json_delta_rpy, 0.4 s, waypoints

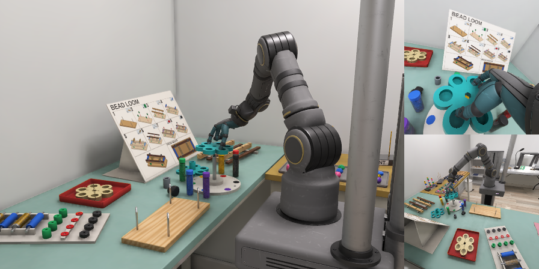R 442 -310 146, 24 39 -89, 86 -51 0, 39, tips 13 4 105, 13 74 106, 5 38 53. Base. Camera -102 894 501, 43 -87 -23, -90 -44 -1

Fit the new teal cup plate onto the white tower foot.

{"arm": {"position": {"x": -0.9, "y": 1.0, "z": -10.4}, "rotation": {"roll": -1.4, "pitch": 1.5, "yaw": -0.5}, "grip": 0.29, "thumb": {"thumb_x": 1.9, "thumb_y": 20.0, "thumb_z": -1.0}, "index": {"index_x": 1.3, "index_y": -18.8, "index_z": -1.6}, "middle": {"middle_x": 0.0, "middle_y": -0.5, "middle_z": 0.7}}, "base": {"forward": 0.1, "left": 0.0, "turn_left": 0.0}}
